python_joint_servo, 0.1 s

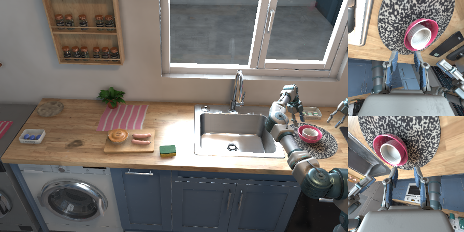R joints 78 12 -44 50 -103 107 -117, 620 -88 159, -14 41 -90, -51 -81 -29, 40. L joints 99 22 -99 53 124 -83 59, 619 108 159, -12 -41 -90, 52 -80 29, 40. Torso joints 400. Base. Camera -788 757 1287, 78 5 -62, 6 -100 0
right.servo_j([1.362, 0.210, -0.772, 0.876, -1.802, 1.861, -2.043])
right.gripper.move(0.040)
left.servo_j([1.732, 0.381, -1.736, 0.927, 2.172, -1.454, 1.035])
left.gripper.move(0.040)
torso.move(0.400)
base.move(0.000, 0.000, 0.000)

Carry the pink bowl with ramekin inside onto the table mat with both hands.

finish()
